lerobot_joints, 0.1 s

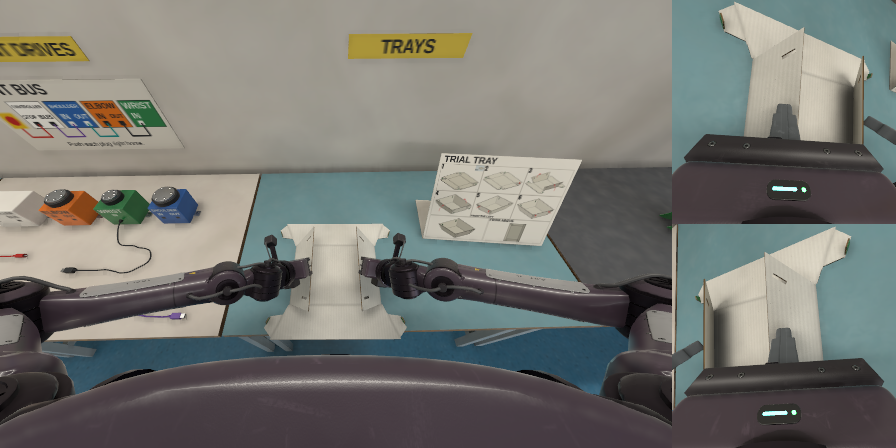R joints 47 56 -93 119 -11 -46 -67, 436 -95 71, 57 28 -77, 1 -94 -34, 0. L joints 45 57 -91 120 -9 -47 -68, 433 100 71, 58 -27 -77, 1 -94 34, 0. Torso joints 821. Base. Head 0 54. Camera 128 0 703, 59 0 -81, 0 -100 0
{"right_j1.pos": 47.1, "right_j2.pos": 56.4, "right_j3.pos": -92.6, "right_j4.pos": 119.4, "right_j5.pos": -10.9, "right_j6.pos": -45.6, "right_j7.pos": -67.3, "right_grip.pos": 0, "left_j1.pos": 44.7, "left_j2.pos": 57.3, "left_j3.pos": -91.2, "left_j4.pos": 120.2, "left_j5.pos": -9.0, "left_j6.pos": -46.6, "left_j7.pos": -68.5, "left_grip.pos": 0, "t1.pos": 821.4, "forward.pos": 0.0, "left.pos": 0.0, "turn_left.pos": 0.0, "pan.pos": 0.1, "tilt.pos": 54.0}

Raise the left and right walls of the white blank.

{"right_j1.pos": 47.7, "right_j2.pos": 60.3, "right_j3.pos": -91.9, "right_j4.pos": 121.7, "right_j5.pos": -12.4, "right_j6.pos": -43.8, "right_j7.pos": -66.7, "right_grip.pos": 0, "left_j1.pos": 46.7, "left_j2.pos": 61.4, "left_j3.pos": -92.1, "left_j4.pos": 122.6, "left_j5.pos": -10.0, "left_j6.pos": -44.6, "left_j7.pos": -67.3, "left_grip.pos": 0, "t1.pos": 821.9, "forward.pos": 0.1, "left.pos": 0.0, "turn_left.pos": 0.0, "pan.pos": 0.3, "tilt.pos": 54.0}
